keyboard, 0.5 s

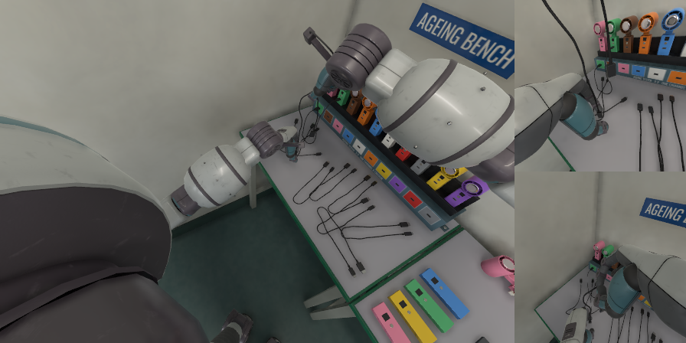R 173 406 552, -31 91 29, 68 0 74, 0, tips 25 46 133, 32 61 135, 9 56 79. L 144 665 539, 37 93 -2, -19 6 -98, 11, tips 22 -36 153, 23 -80 154, 9 -55 93. Base. Camera 743, 0 82 57, 100 0 0

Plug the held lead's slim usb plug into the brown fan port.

L> r1 w9 q1 x10 thumb -1 -6 0 index 0 7 0
